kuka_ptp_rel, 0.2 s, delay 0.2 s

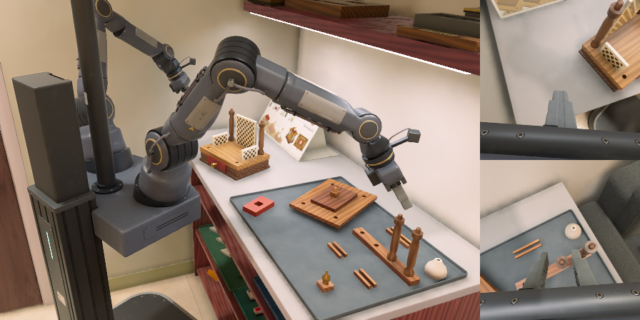R joints 91 23 42 84 143 -31 10, 347 -719 197, 36 -42 -83, -75 -66 0, 34. L joints 13 23 2 99 9 38 109, 528 244 187, 36 -36 -86, -76 -65 -4, 0. Torso joints 540. Base. Camera -566 -1025 707, 67 61 -42, 68 -73 1

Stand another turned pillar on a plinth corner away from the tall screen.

R: PTP_REL {A1 0.06, A2 -0.01, A3 0.06, A4 -0.05, A5 0.05, A6 -0.06, A7 -0.07}
